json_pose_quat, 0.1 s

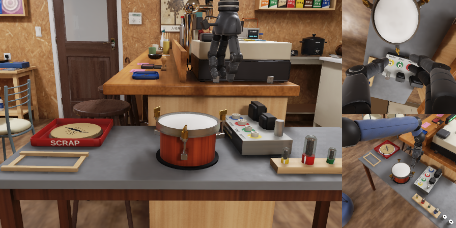R 305 -1063 253, 0 0 -100, 96 -27 0, 50, tips 0 -37 176, 15 36 178, -15 36 178. Base. Camera -358 -455 369, 82 -51 -27, -53 -85 1
{"arm": {"position": [0.305, -1.063, 0.253], "rotation": [0.001, 0.796, 0.606, 0.001], "gripper": 0.050, "thumb": [0.000, -0.037, 0.176], "index": [0.015, 0.036, 0.178], "middle": [-0.015, 0.036, 0.178]}, "base": [0.000, 0.000, 0.000]}

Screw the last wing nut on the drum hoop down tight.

{"done": true}
